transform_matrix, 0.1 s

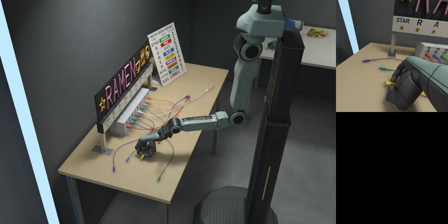R 588 180 862, 22 44 -87, 92 -39 4, 0, tips 22 42 128, 25 67 131, 8 54 78, -13 51 69. Base. Camera 230 1709 2305, 11 -80 -59, -99 -14 0
matrix: 0.321 0.922 0.216 0.588 0.812 -0.386 0.437 0.180 0.487 0.035 -0.873 0.862; gripper: 0.000; thumb: 0.022 0.042 0.128; index: 0.025 0.067 0.131; middle: 0.008 0.054 0.078; ring: -0.013 0.051 0.069
base: 0.000 0.000 0.000

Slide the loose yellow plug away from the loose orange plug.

matrix: 0.351 0.908 0.231 0.592 0.798 -0.419 0.433 0.209 0.489 0.032 -0.871 0.858; thumb: 0.023 0.049 0.125; index: 0.026 0.060 0.128; middle: 0.008 0.054 0.076; ring: -0.014 0.051 0.068
